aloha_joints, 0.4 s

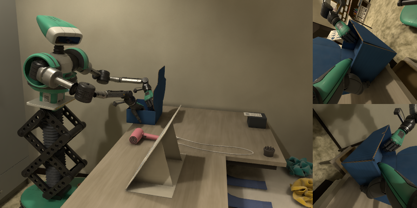R joints 77 11 -93 77 61 -43 -26, 537 121 822, 45 -11 -88, -1 99 -13, 4, tips 15 37 124, 21 56 125, 3 56 125, -13 55 121, -27 54 109. L joints 36 54 -23 68 100 -69 -112, 558 400 829, 47 1 -88, -2 100 0, 5, tips 15 -37 124, 21 -56 124, 4 -57 125, -13 -59 121, -27 -58 109. Torso joints 258. Base. Camera 985 -1706 1462, -18 95 -27, 98 19 3
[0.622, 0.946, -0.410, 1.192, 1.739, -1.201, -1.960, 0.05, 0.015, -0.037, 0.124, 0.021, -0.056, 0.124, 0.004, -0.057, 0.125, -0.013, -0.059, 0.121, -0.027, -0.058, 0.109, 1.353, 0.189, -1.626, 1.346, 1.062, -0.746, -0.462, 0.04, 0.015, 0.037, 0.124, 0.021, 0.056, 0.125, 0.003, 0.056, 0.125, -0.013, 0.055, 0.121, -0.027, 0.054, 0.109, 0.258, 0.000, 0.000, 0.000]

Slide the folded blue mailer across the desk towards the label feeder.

[0.624, 0.931, -0.422, 1.214, 1.716, -1.175, -1.935, 0.00, 0.019, -0.070, 0.107, 0.020, -0.040, 0.117, 0.005, -0.047, 0.120, -0.012, -0.055, 0.120, -0.027, -0.055, 0.108, 1.352, 0.217, -1.623, 1.351, 1.078, -0.738, -0.491, 0.00, 0.019, 0.069, 0.107, 0.020, 0.041, 0.118, 0.004, 0.046, 0.120, -0.012, 0.052, 0.120, -0.027, 0.053, 0.109, 0.258, 0.000, 0.000, 0.000]
